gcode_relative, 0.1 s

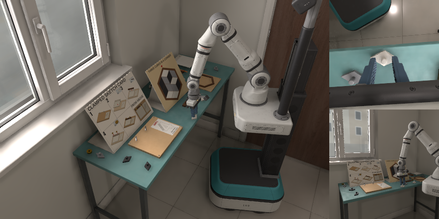R 409 56 35, -9 3 -100, 38 92 0, 30. Base. Camera 413 1506 1231, 10 -77 -63, -99 -12 -1

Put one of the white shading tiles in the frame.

G91 G1 X-0.1 Y0.1 Z-2.4 A0.0 B0.0 C0.0 S1.3
